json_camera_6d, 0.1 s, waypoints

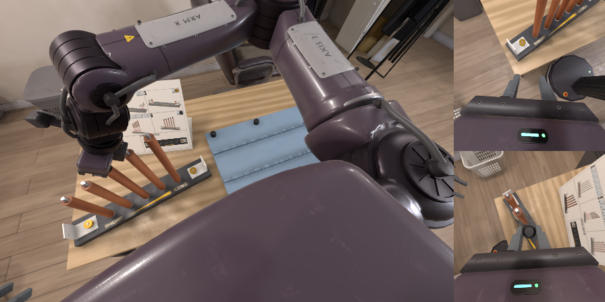R -307 36 427, -51 46 73, -5 -86 50, 27. L -482 322 393, 11 1 99, 98 18 -11, 41. Base. Head -33 60. Camera 694, 0 -50 -87
{"right": {"position": [-0.307, 0.036, 0.427], "rotation": [-0.860, -0.216, -0.461, -0.052, -0.864, 0.501], "gripper": 0.027}, "left": {"position": [-0.482, 0.322, 0.393], "rotation": [0.179, -0.984, -0.010, 0.978, 0.179, -0.105], "gripper": 0.041}, "base": [0.000, 0.000, 0.000], "head": [-0.575, 1.048]}

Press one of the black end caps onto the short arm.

{"right": {"position": [-0.307, 0.033, 0.420], "rotation": [-0.861, -0.216, -0.460, -0.045, -0.870, 0.492], "gripper": 0.001}, "left": {"position": [-0.482, 0.322, 0.393], "rotation": [0.179, -0.984, -0.012, 0.978, 0.179, -0.105], "gripper": 0.041}, "base": [0.000, 0.000, 0.000], "head": [-0.562, 1.048]}
